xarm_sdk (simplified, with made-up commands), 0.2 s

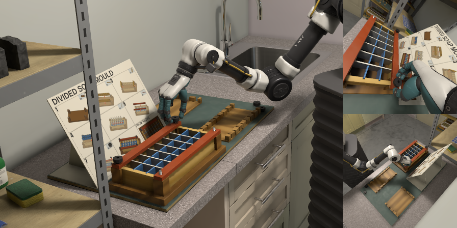R 548 -302 114, 0 -2 -100, 99 16 -1, 31, tips 15 24 125, 23 70 126, 6 70 125, -10 40 66, -21 39 60. Base. Camera 1240 1172 815, -39 -84 -39, -90 44 -6
arm.set_servo_cartesian([547.7, -302.0, 114.1, -179.7, 1.0, 99.1])
arm.set_gripper_position(276)
arm.move_thumb(15.0, 23.9, 124.5)
arm.move_index(23.4, 69.9, 125.6)
arm.move_middle(6.0, 70.2, 125.5)
arm.move_ring(-9.5, 40.4, 66.3)
arm.move_little(-21.2, 39.1, 59.6)
base.move(0.0, 0.0, 0.0)

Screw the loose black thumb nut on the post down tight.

arm.set_servo_cartesian([548.1, -301.0, 114.3, -180.1, 0.3, 128.1])
arm.move_thumb(14.8, 24.1, 124.5)
arm.move_index(24.3, 70.3, 125.5)
arm.move_middle(6.0, 70.3, 125.5)
arm.move_ring(-9.5, 40.4, 66.4)
arm.move_little(-20.9, 39.1, 59.9)
base.move(-0.1, 0.0, 0.0)
